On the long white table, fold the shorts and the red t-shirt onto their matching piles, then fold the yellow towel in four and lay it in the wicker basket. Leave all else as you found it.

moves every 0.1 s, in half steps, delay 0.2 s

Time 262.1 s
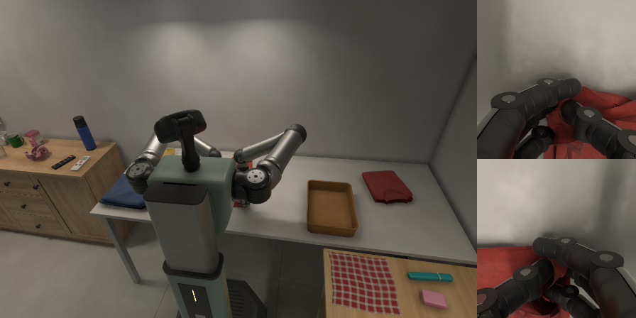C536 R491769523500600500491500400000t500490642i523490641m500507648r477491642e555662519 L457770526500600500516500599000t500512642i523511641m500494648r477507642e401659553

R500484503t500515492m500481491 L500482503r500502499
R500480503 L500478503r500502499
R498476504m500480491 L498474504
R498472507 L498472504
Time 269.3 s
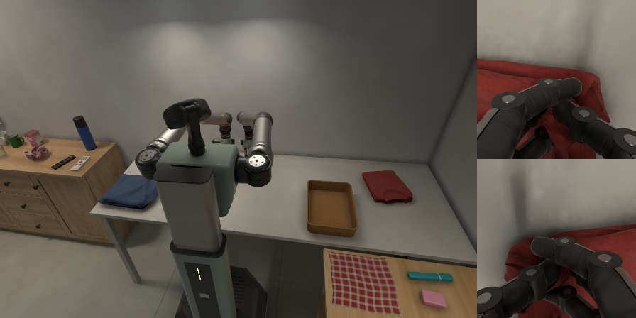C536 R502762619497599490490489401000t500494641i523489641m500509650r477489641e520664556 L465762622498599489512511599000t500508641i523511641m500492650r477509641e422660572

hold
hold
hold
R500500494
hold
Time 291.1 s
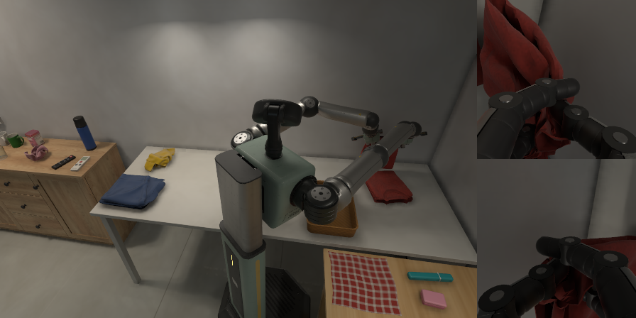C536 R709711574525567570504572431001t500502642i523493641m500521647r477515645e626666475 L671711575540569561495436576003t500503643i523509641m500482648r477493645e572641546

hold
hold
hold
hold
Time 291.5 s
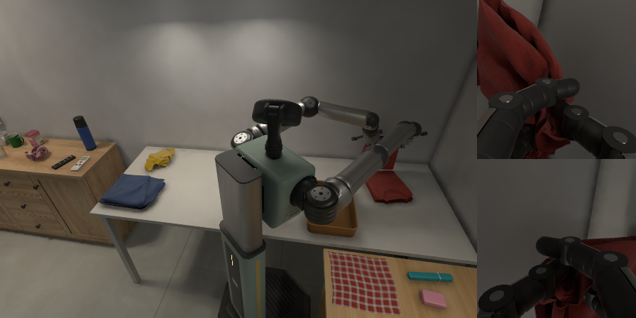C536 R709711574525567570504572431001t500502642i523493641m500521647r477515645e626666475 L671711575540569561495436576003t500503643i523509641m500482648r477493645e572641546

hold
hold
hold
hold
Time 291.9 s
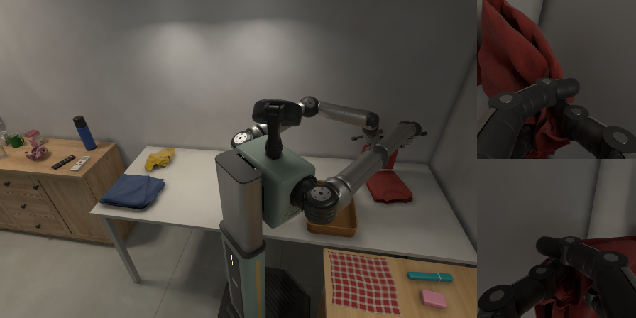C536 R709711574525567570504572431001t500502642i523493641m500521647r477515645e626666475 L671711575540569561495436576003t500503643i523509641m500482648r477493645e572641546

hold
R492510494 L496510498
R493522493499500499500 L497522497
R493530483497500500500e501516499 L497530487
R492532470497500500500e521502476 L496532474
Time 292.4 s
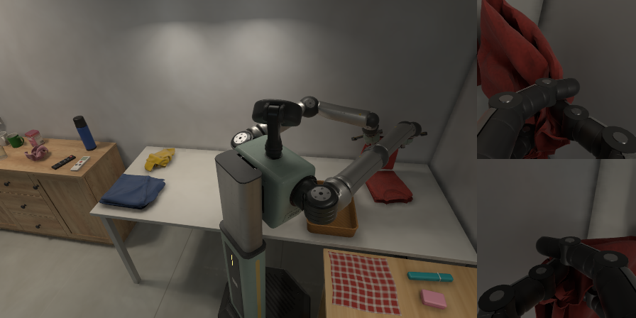C536 R709713574525567570504572430001t500502642i523493641m500521647r477515645e626668475 L671713575540569561495436576003t500503643i523509641m500482648r477493645e573643546

R492530454496500501500e543486440 L495528459
R489524443494500502500 L495524449
R491524441496498504500 L495526446
R490526450497496505500 L495528451499500501500
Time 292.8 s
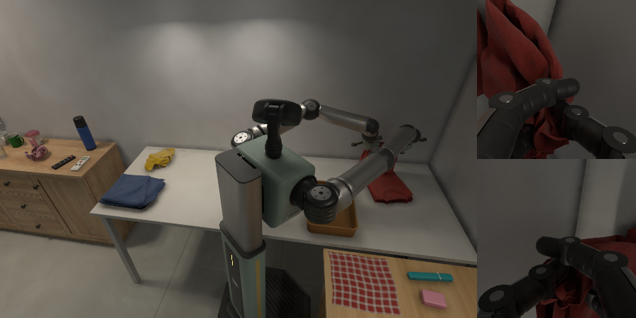C536 R709720567525569568503570428001t500502642i523493641m500521647r477515645e634664462 L671720569540569560495436577003t500503643i523509641m500482648r477493645e575646543

R490530455495498507500 L494528457497500503500
R491532457495498507500 L494530460
R493532456498498507500 L494530457499500501500
R494530454500498506500 L496530456497500503500
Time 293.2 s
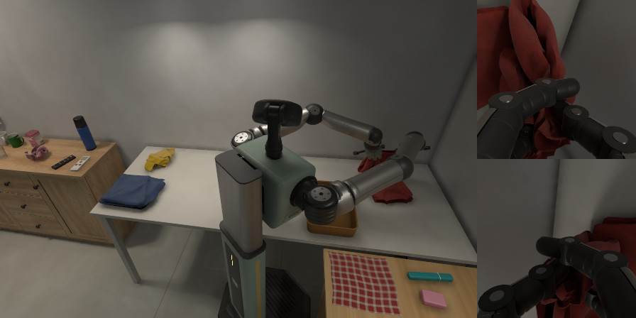C536 R708726556522572566501568426001t500502642i523493641m500521647r477515645e640665451 L670726558539570560495437577003t500503643i523509641m500482648r477493645e577650538

R494530454500498506500 L496530456496498504500
R494530457500498506500 L495530459496498504500
R495532459500496506500 L494532460497500503500
R495534459 L494534460497500503500
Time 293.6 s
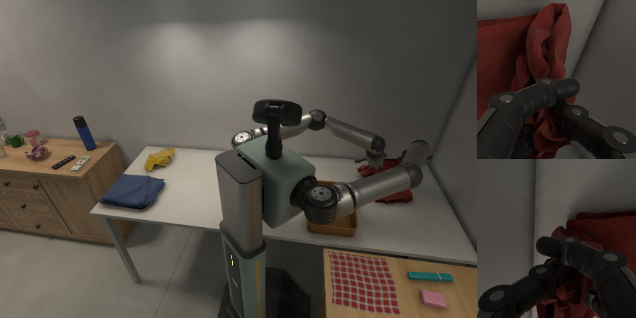C536 R707733546517573566499567426001t500502642i523493641m500521647r477515645e643667441 L670733548537572558496438579003t500503643i523509641m500482648r477494645e580655532

R493532458498498504500 L494534460496500504500
R494532457500498506500 L494532460496500504500e510546475
R495534459498498507500 L495532461494500502500e510556484
R495538461497498505500 L495536464493500504500e508566488
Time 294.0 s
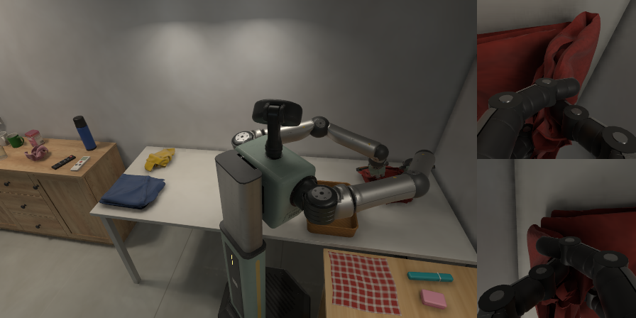C536 R707741537514574566499567426001t500502642i523493641m500521647r477515645e645670433 L670741539535575556498440580003t500503643i523509641m500482648r477494645e582662526

R495534467496498504500 L495536467493500504500e502570490
R495532470497498505500 L493534471494500502500e499572493
R496524474 L493526480496500501500e496558493
R497516481499500501500 L492518488497500503500e498542494
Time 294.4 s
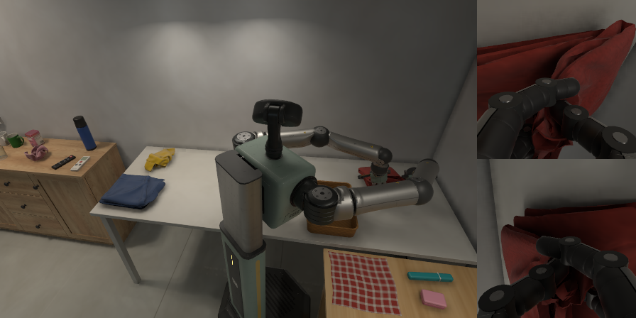C536 R706749529509576565497565424001t500502642i523493641m500521647r477515645e645674430 L670749530533579552500445583003t500503643i523509641m500482648r477494645e582676525

R495506491 L495508494e498524491
hold
R497496500
hold
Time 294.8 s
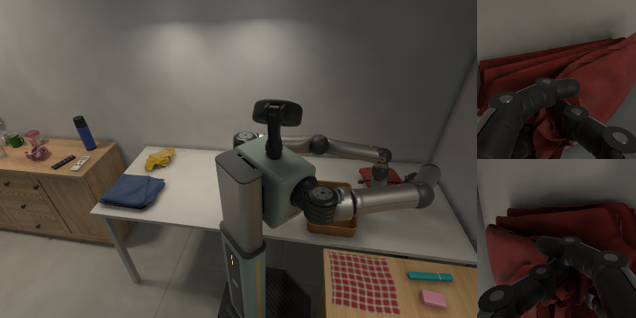C536 R706753526508576564496565424001t500502642i523493641m500521647r477515645e646675428 L669753528532580551501446584003t500503643i523509641m500482648r477494645e582681525

hold
hold
hold
R496496501
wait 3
R497500497 L497502497500500497500
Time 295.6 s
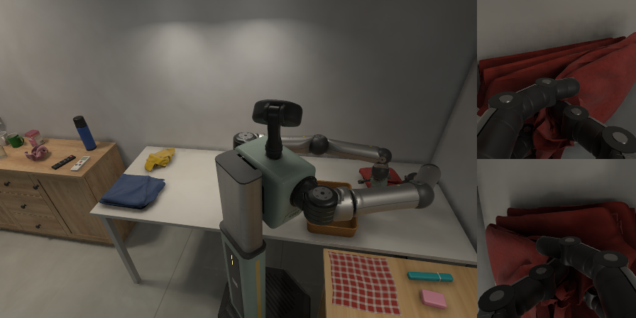C536 R706752526508576564496565424001t500502642i523493641m500521647r477515645e646675428 L669752528532580551501446584003t500503643i523509641m500482648r477494645e582681525

R500504494500500497500 L498504494
R502508490499502493500 L501508492500500494500
R504510489499504493500 L502512490499502493500
R502512490500502494500 L501512492499502493500
R502512493499502496500 L502510493
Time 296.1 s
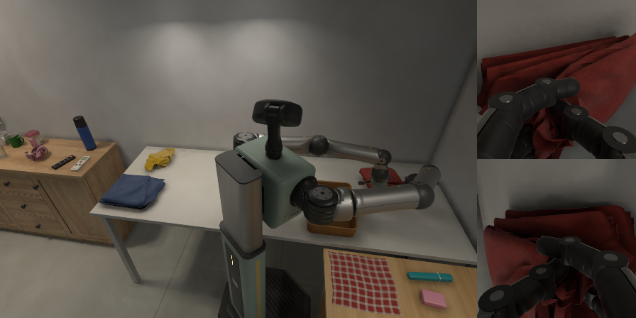C536 R707754525511576564498564424001t500502642i523493641m500521647r477515645e646675426 L670754526535579551499446584003t500503643i523509641m500482648r477494645e582683526

R502508493499502496500 L503508495500502497500
R502504496 L499506496500502497500
L497502500
R497500500
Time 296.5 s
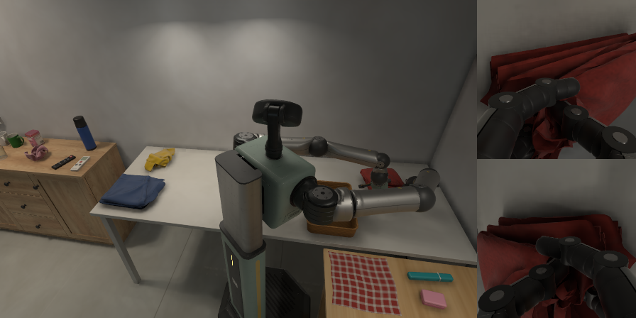C536 R708757523514576563498564423001t500502642i523493641m500521647r477515645e646677425 L671757525538578550499446584003t500502643i523509641m500482648r477494645e582684526

hold
hold
hold
Rt500509494i500505502m500488497r500496499 Lt500488492i500494502m500514495r500503498
Rt500490501i500519505m500497499r500504501 Lt500506499i500485504m500502498r500491501
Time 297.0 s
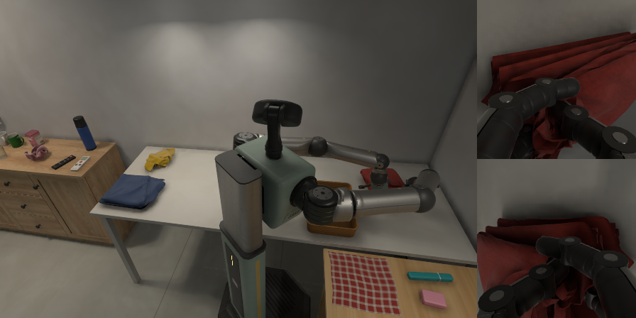C536 R708757523514576563498564423001t500502642i523493641m500521647r477515645e646677425 L671757525538578550499446584003t500502643i523509641m500482648r477494645e582684526

Rt500473503i500526505m500506500r500512502 Lt500524502i500472505m500492499r500484501
Ri500528504m500508500r500514502 Lt500523502i500469504m500488499r500483501
Rt500472502i500519501m500509500r500513501 Lt500525502i500478502m500488500r500484501
Rt500485501i500512500m500507500r500513501 Lt500514501i500486501m500494500
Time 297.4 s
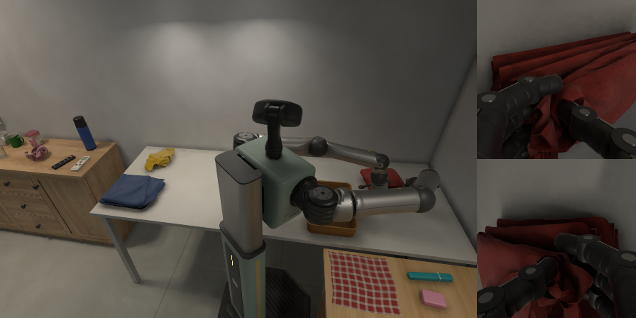C536 R708757523515576563498564423022t500484644i523517646m500524647r477521646e646677425 L671757525538578550499446584024t500518645i523485646m500477647r477481646e582684526

Rt500492500m500505500r500512501 Lt500507500i500493500r500495500
Rr500511501 Li500494500
Rr500510501 Li500495500
Ri500501500m500500501r500510501 Li500495500
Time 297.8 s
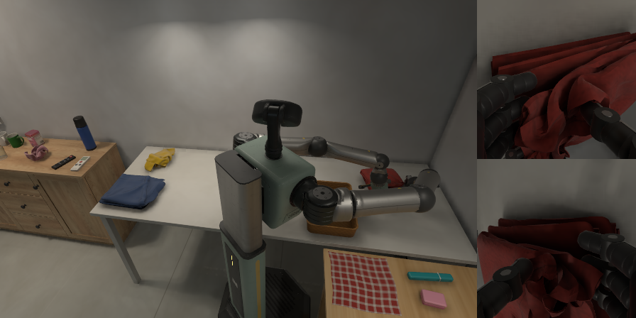C536 R708756523514576563498564423043t500469645i523528647m500530646r477528646e646677425 L671757525538578550499446584042t500531645i523473646m500471647r477471646e582684526

Rm500499500 Li500496501
Li500496501
hold
Rr500509502
Li500496501
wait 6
Li500496501
hold
Rr500508502
hold
hold
R495500491494500500500 L496496493497500500500
R495498483489500499500 L494494484492500499500i500496501
R492494473483500499500 L492492473489502499500
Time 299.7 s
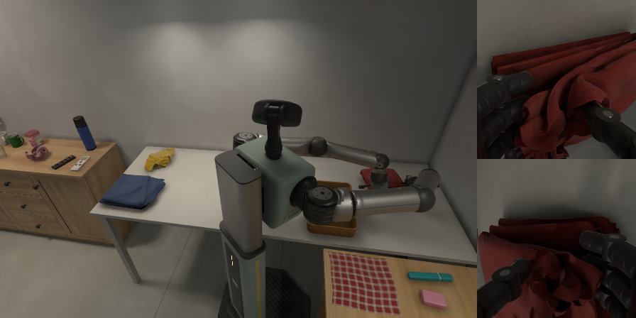C536 R708756523514576563498564423042t500469645i523529647m500529647r477529647e646676425 L671757525538578550499446584043t500531645i523471646m500471647r477471646e582684526

R491494465479500500500 L491492468487502501500i500498501
R491494463479502500500r500506500 L491494463486502502500i500502500
R488494462480502502500r500504500 L491494463487502501500i500503499
R488490462484500500500r500496499 L487490461490502501500i500503499
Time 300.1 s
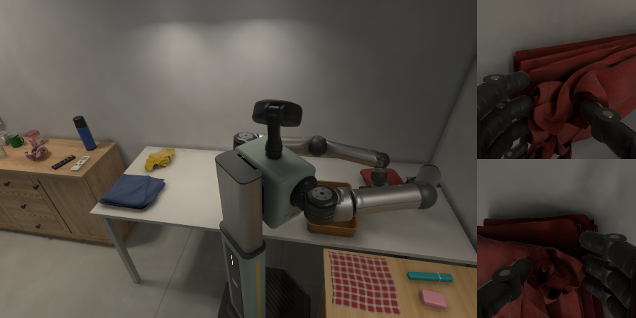C536 R707756516514584552498553415042t500469645i523529647m500529647r477534648e646670426 L670756518538582542500454589043t500531645i523468648m500471647r477471646e582684527

R488484462487500501500r500494499 L485486462492502499500
R487478474490500501500r500494499 L487478474494502500500
R489470488493500501500 L488472489496502501500
R487466498493500501500 L489466499494500500500
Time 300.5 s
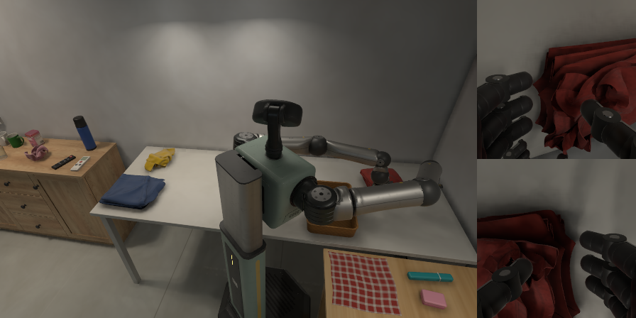C536 R706754508514589543497544410042t500469645i523529647m500529647r477532647e646665423 L668754510538585536502461592043t500531645i523470647m500471647r477471646e582683527

R487460503493500501500 L489460502494500500500e501462510
R486456505494500500500r500499500 L486456502e502442509
R484456503494500500500e498490507 L483454502497502500500e501442513
R486458502e495480512 L483458505496500501500e499448514
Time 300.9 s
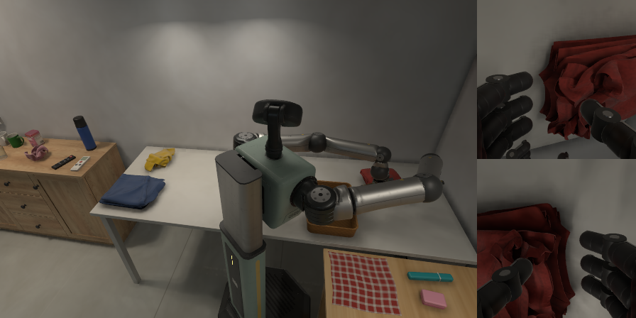C536 R704746508514591539496539408042t500469645i523529647m500529647r477530647e645660424 L667746509538586533503464593043t500531645i523471647m500471647r477471646e582675530

R487460506497500500500 L487460509497500503500e497454508
R487460512497500500500 L488462511e495462507
R488464513 L488462513497500503500e497462505
R489464518497500500500 L488464516e494464511
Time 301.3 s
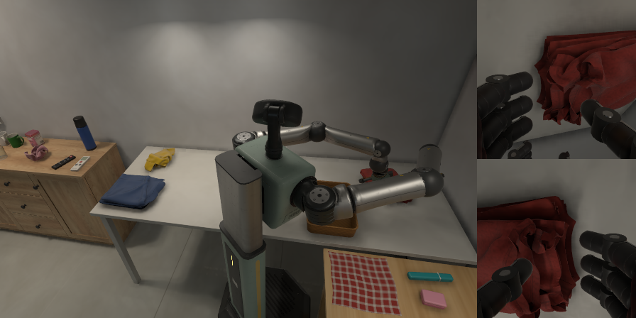C536 R701738509514592536496537407042t500469645i523529647m500529647r477529647e644655425 L664738510538587531503465594043t500531645i523471647m500471647r477471646e581664534

R489464518 L489464518497500503500e494468511
R489464521 L489466521e494466508
R490470519497500500500 L489468521499500501500e492466509
R492476515 L490474516499500501500e493472507
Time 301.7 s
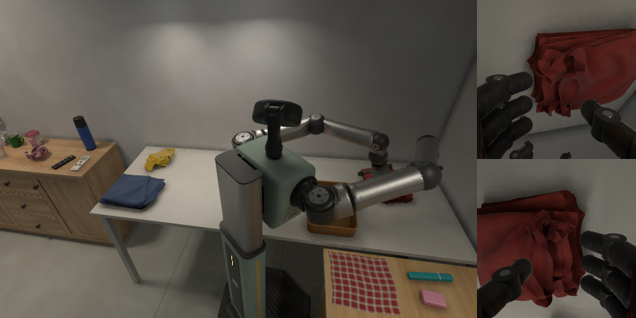C536 R699730512514593535496536407042t500469645i523529647m500529647r477529647e643651429 L662730514536588529504467594043t500531645i523471647m500471647r477471646e579656537

R493480514 L493482514499500501500e496484504
L497490505e499494499
R496496501
hold
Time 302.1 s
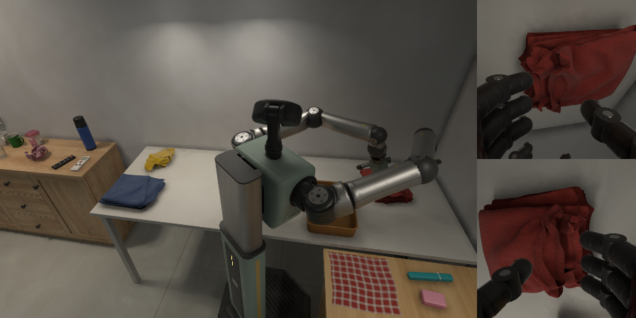C536 R698726516514593534496535406042t500469645i523529647m500529647r477529647e642649432 L661726517535589529504468595043t500531645i523471647m500471647r477471646e578651539

L496498501
R497498503t500502500i500498500m500498500r500498500 Lt500498500i500502500m500502500r500501500
R502504509t500505500i500495500m500495500r500495500 L501504510i500501500m500501500r500501500
R509512516497502500500r500495500 L507510520497500500500t500493498i500503499m500503499r500503499e498504507
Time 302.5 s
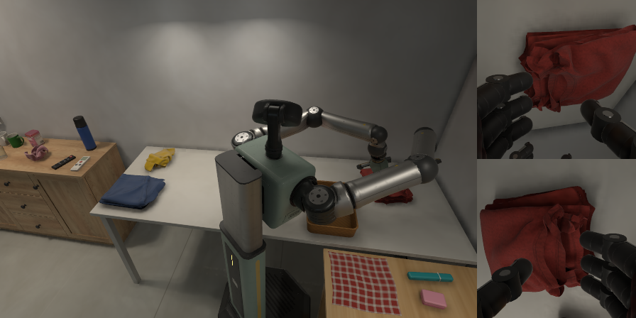C536 R698726515514593534496535406042t500469645i523529647m500529647r477529647e642649432 L661726517535589529504468595043t500531645i523471647m500471647r477471646e578651539

R516520524t500505500i500495500m500495500r500495500 L515518529496502498500t500498500i500502500m500502500r500502500e496500511
R519526531497500497500t500502500i500499500m500499500r500499500 L520524535495502497500t500496499i500503500m500502500e496508517
R518530529497500497500t500508498i500496499m500496499r500496499 L518530535493502495500t500501501i500500501m500500501r500500501
R517530528t500502500i500499500m500498500r500499500 L517534531495502497500i500501500m500501500r500501500
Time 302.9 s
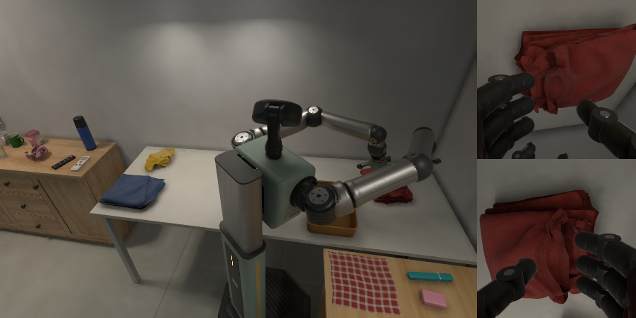C536 R701729520514594532495533406032t500474645i523524646m500524646r477523647e641652441 L664729522536589527505470595036t500527644i523473646m500473646r477473646e577652542

R514532522499500499500t500504499i500498500m500498500r500497500 L514536525496500498500r500501500
R513534518497500497500t500499501i500500501m500500501r500500501 L513536521496500498500
R510532515 L509538516
R506530513r500501500 L508536515
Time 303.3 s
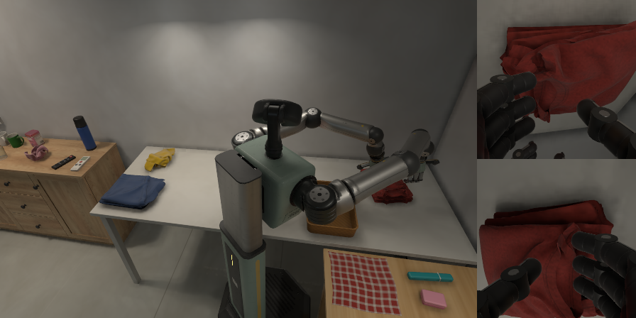C536 R706737525515594531496532405026t500478644i523522646m500522646r477521647e638659453 L668737528537590523505474596036t500528645i523474647m500474647r477474646e577657545

R502524509 L505530509
R501518504 L502522506
R497508500
hold
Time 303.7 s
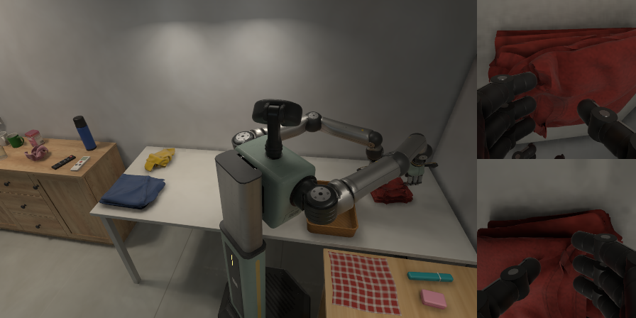C536 R708743528515594530496531405028t500476645i523522647m500522647r477522647e636665459 L671745530538590522505474597036t500528645i523474647m500474646r477474646e578662545

hold
L496498501
hold
hold
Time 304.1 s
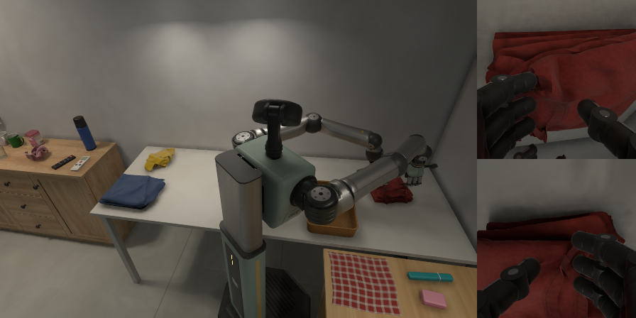C536 R708744528516594530496531405028t500476645i523522647m500522647r477522647e636665459 L671746531538590522505474596036t500528645i523474647m500474646r477474646e578662545

R495500497
R493500495 L499498501
hold
hold
hold
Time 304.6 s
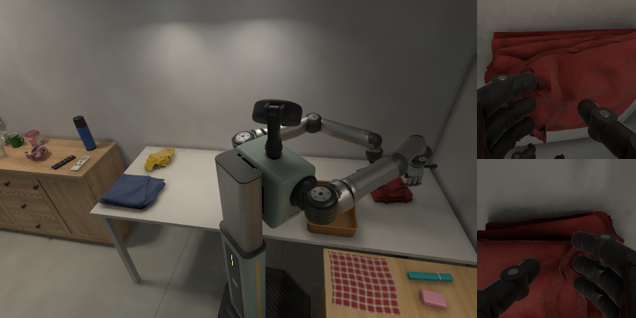C536 R708744528516594530496531405028t500476645i523522647m500522647r477522647e636665458 L671746531538590522505474596036t500528645i523474647m500474646r477474646e578662545

R494504500 L497504500
R494512500 L499510499
R494522502 L500516497
R496528501 L500522497
R493530501 L499524499
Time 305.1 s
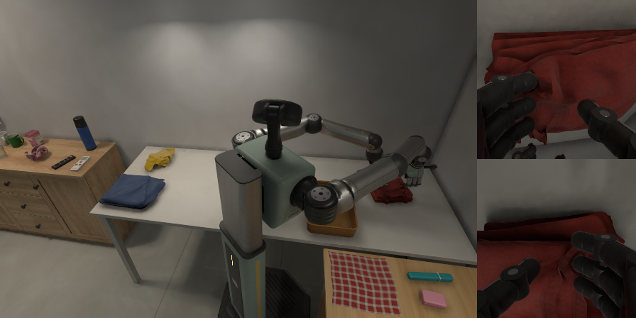C536 R708746528516594530496531405028t500476645i523522647m500522647r477522647e636667460 L671747531538590522505474596036t500528645i523474647m500474646r477474646e579664544

R496524498 L497522500
R493520498 L496518498
R493512498500500500500 L496516498
R495506497
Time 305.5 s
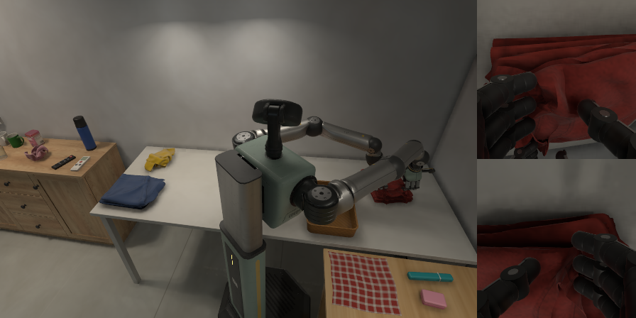C536 R708753528515594530496531405028t500476645i523522647m500522647r477522647e635671461 L672753530538590522505474596036t500528645i523474647m500474646r477474646e579667543

hold
hold
R493498498
hold
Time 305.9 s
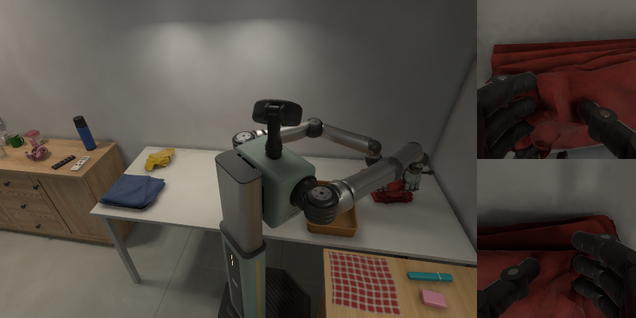C536 R708754529515594530496531405028t500476645i523522647m500522647r477522647e635672461 L672755530538590522505474597036t500528645i523474647m500474646r477474646e579668543

hold
Rt500504500i500496500m500496500r500496500 Lt500496500i500503500m500503500r500503500
Rt500505500i500494500m500494500r500495500 Lt500494500i500505500m500505500r500505500
Rt500505500i500494500m500494500r500495500
Rt500505500i500494500m500494500r500495500 Lt500494500i500505500m500505500r500505500
Rt500505500i500494500m500494500r500495500 Lt500495500i500505500m500505500r500504500
Rt500505500i500494500m500494500r500495500 Lt500495500i500505500m500505500r500504500
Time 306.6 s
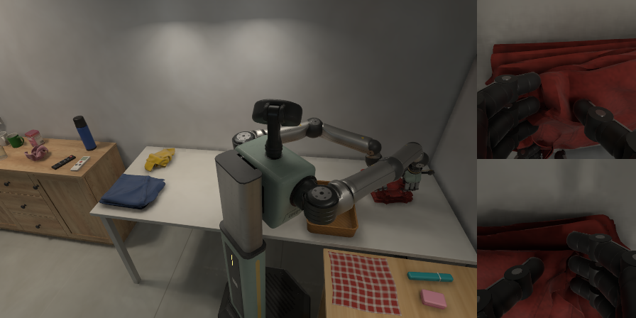C536 R708754529515594530496531405018t500481645i523517647m500517647r477518647e635672461 L672755530538590522505474597027t500523645i523478647m500479646r477478646e579668543

Rt500505500i500494500m500494500r500494500 Lt500495500i500505500m500505500r500505500
Rt500505500i500494500m500494500r500494500 Lt500495500i500505500m500505500
Rt500505500i500494500m500494500r500494500 Lt500495500i500505500m500505500r500505500
Rt500505500i500493500m500493500r500494500 Lt500495500i500505500m500505500r500505500
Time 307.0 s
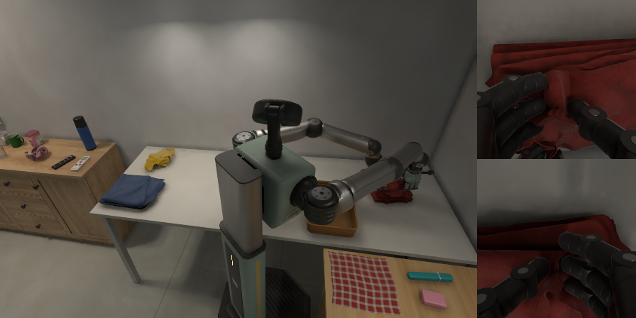C536 R708754529515594530496531405006t500486645i523510647m500510647r477512647e635672461 L672755530538590522505474597016t500517645i523484647m500484647r477483646e579668543

Rt500505500i500493499m500493499r500494500 Lt500495500i500505500m500505500r500505500
Rt500506499r500494499 Lt500494500i500505500m500505500r500505500
Rt500503499i500498499m500496498r500497499 Lt500494500i500505500m500505500r500505500
Rt500511495i500495498m500490496r500495498 Lt500494500i500505500m500506500r500505500
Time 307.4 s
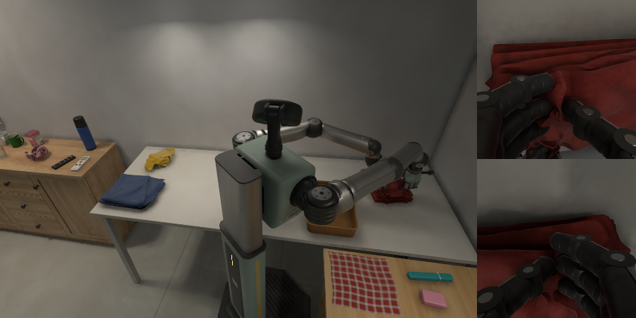C536 R708754529515594530496531405000t500489646i523502647m500506648r477505647e635672461 L672755530538590522505474597005t500512645i523490647m500490647r477489647e579668543

Rt500519490i500491496m500486494r500492496 Lt500494499i500506500m500506499r500505500
Rt500525485i500488494m500482491r500489494 Lt500493499i500506500m500508499r500505500
Rm500482492 Lt500497499i500505500m500504499r500505500
Rt500523487i500496498 Lt500493497i500503499m500507497r500502499
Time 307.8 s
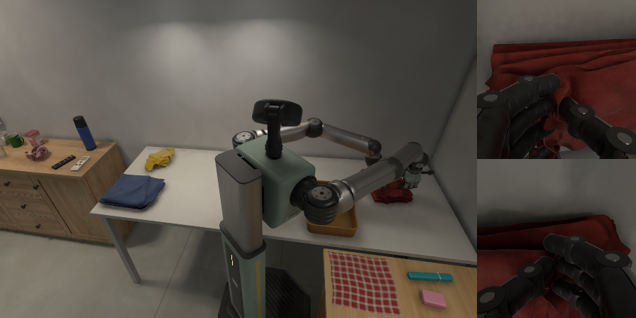C536 R708754529515594530496531405000t500491645i523495644m500507649r477498644e635672461 L672755530538590522505474597001t500509646i523496647m500491648r477494647e579668543

Rr500498499 Lt500483492i500507497m500512495r500506497
Rm500479491 Lt500475487i500510495m500516493r500510495
Lt500473484i500510494m500518492r500510495
Lt500475485
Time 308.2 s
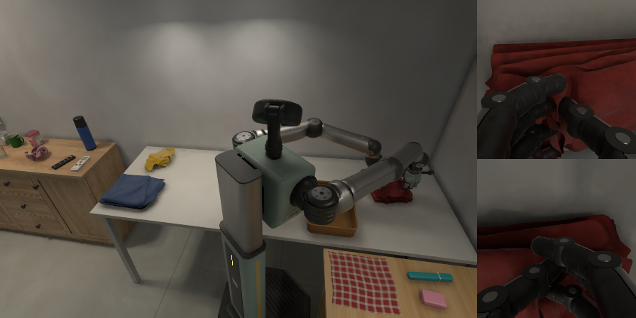C536 R708754529515594530496531405000t500496643i523489641m500510650r477494642e635672461 L672755530538590522505474597000t500508646i523502646m500490649r477500645e579668543

Li500503498m500521491
hold
hold
hold
hold
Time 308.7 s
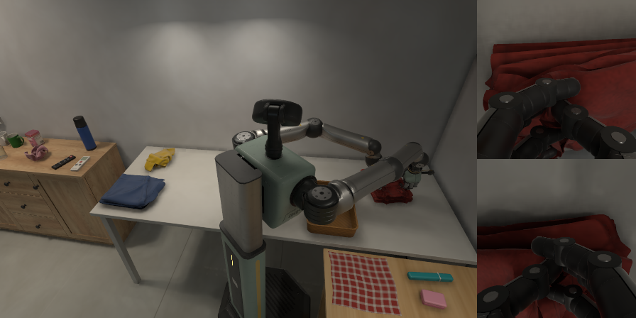C536 R708754529515594530496531405000t500496643i523489641m500510650r477494642e635672461 L672755530538590522505474597000t500503644i523510641m500486649r477506642e579668543

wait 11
R495492494503500500500 L496494498501500499500
R495488491507500502500 L496488496504500499500
R497484487511500504500 L495482491510498499500
R500482484514498504500 L495482488513496499500
R503488482517498504500 L492488485514496498500
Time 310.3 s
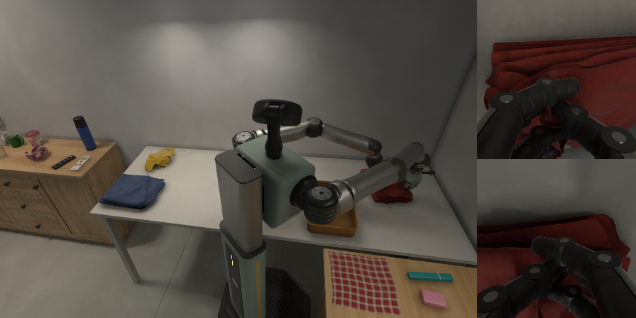C536 R708753528514593534496535407000t500496643i523489641m500510650r477494642e638670456 L672753529538589526504471595000t500503644i523510641m500486649r477506642e580667541

R503496479520498504500 L492496485514498498500
R504502478518498505500 L493500483514498498500
R504502478517498504500 L494502481516496497500
R503506482515498502500 L493504483513498497500
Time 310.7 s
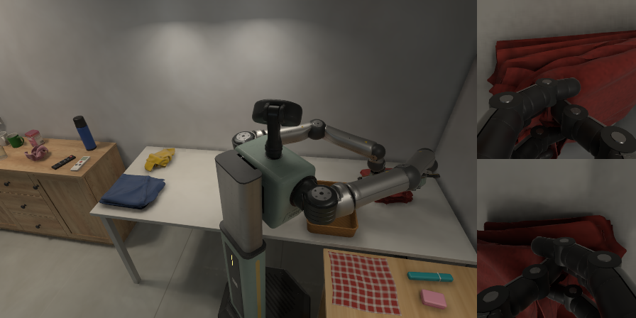C536 R710752524510588546496547412000t500496643i523489641m500510650r477494642e643670443 L671751526539585536502461592000t500503644i523510641m500486649r477506642e581667534

R501508483514500501500 L492506485511498498500
R499512487511500501500t500518489 L492512491510498499500
R502514490510500502500 L493514493507498499500e506530476
R500514494507500502500r500498499 L496512496506498498500e502538487
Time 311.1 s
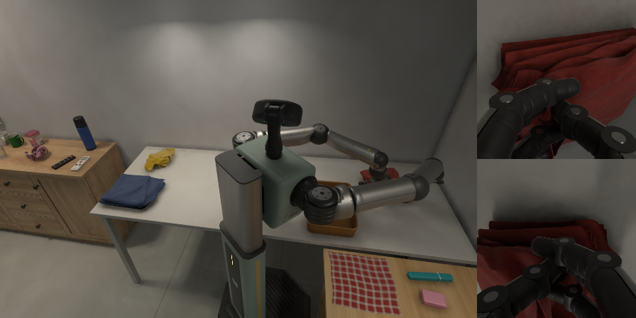C536 R711753520509583555496556417000t500496643i523489641m500510650r477494642e645673434 L670753523540581544500452588000t500503644i523510641m500486649r477506642e582669527

R499510496 L494512500504498499500e502534493
R499504499503500500500 L493506501e499520493
R499500499 Le500510497
hold
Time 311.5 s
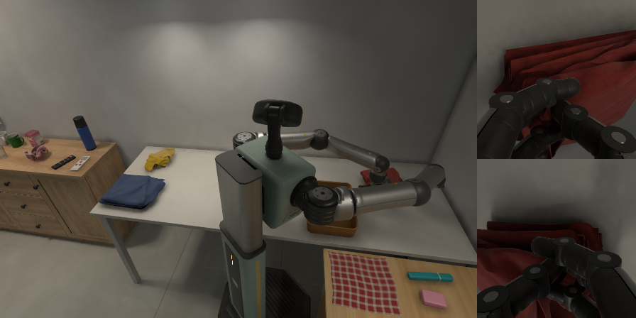C536 R711756520508581559496559419000t500496643i523489641m500510650r477494642e645675432 L670755522540579547499450586000t500503644i523510641m500486649r477505642e583674525

hold
hold
Lt500480488r500502499
Rt500510493i500508502m500486493r500505501 Lt500489492i500493503m500516493r500496501
Rt500494499i500518504m500501496r500516504 L496500501t500506498i500484504m500503496r500485503
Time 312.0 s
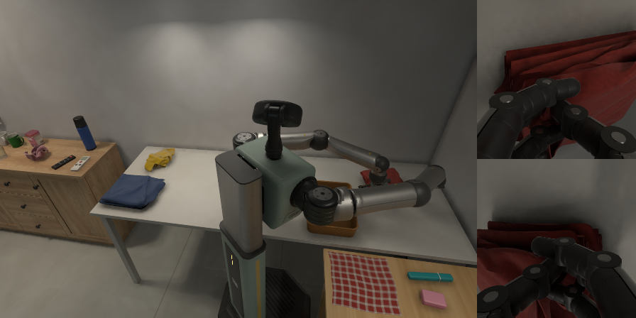C536 R711756519508580559496559420000t500496643i523489641m500510650r477494642e645676431 L670756522540579547499450586000t500503644i523510641m500486649r477505643e583675526

Rt500483501i500523504m500510497r500525504 Lt500519500i500471505m500494497r500476503
Rt500480503i500524504m500511498r500522504 L496498501t500520502i500477504m500492498r500479503
Rt500484502i500517502r500515501 Lt500518502i500484502m500491499r500485501
Rt500492501m500504500 Lt500508501m500496500r500492501
